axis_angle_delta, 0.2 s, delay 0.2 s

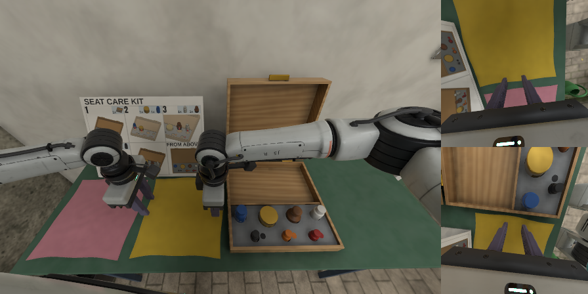R 360 58 48, -1 0 -100, -99 -14 1, 38. L 333 274 49, 0 0 -100, -99 -13 0, 40. Base. Head 8 46. Camera 150 12 537, 69 10 -72, 14 -99 0

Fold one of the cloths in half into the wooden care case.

right position: 0.0 0.1 -3.6; rotation: 0.85 0.31 0.42 0.3
left position: 0.0 0.1 -3.5; rotation: -0.15 -0.97 -0.18 0.2
base: 0.0 0.0 0.0
head: -0.1 0.0
